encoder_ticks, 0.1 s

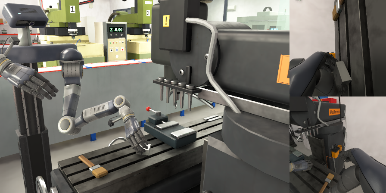R joints 30 75 -38 101 72 -85 51, 498 -31 1419, -4 63 -78, 96 25 15, 96, tips 15 -12 123, 21 106 124, 4 106 125, -13 107 122, -28 104 102. L joints -24 33 63 99 10 -76 -104, 567 340 1116, 49 44 -75, -70 71 -4, 54, tips 17 -14 124, 22 -83 125, 4 -84 125, -12 -77 122, -27 -79 109. Torso joints 788. Camera 1372 -223 1633, -78 56 -27, 58 81 0
2387,2898,1617,3201,2865,1079,2630,96,15,-12,123,21,106,124,4,106,125,-13,107,122,-28,104,102,1770,2424,2770,3173,2167,1184,870,54,17,-14,124,22,-83,125,4,-84,125,-12,-77,122,-27,-79,109,788

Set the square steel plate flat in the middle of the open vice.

2388,2898,1617,3205,2865,1077,2632,96,15,-12,123,21,106,124,4,106,125,-13,107,122,-28,104,102,1825,2471,2733,3201,2153,1096,858,39,17,-45,117,21,-63,122,4,-74,123,-12,-78,122,-27,-79,110,788
